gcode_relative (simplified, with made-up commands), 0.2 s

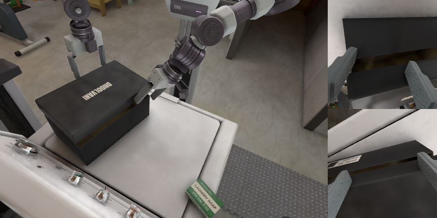R 621 -224 182, 0 -2 -100, -95 32 0, 104. L 642 7 145, 19 -51 -84, 84 -35 41, 74. Camera 1096 209 635, -65 -19 -74, -35 93 7

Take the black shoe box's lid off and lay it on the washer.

T1 G91 G1 X1.2 Y0.3 Z-0.6 A0.0 B0.0 C0.0 S104.0
T2 G91 G1 X1.0 Y0.1 Z-0.5 A0.0 B0.0 C0.0 S75.0
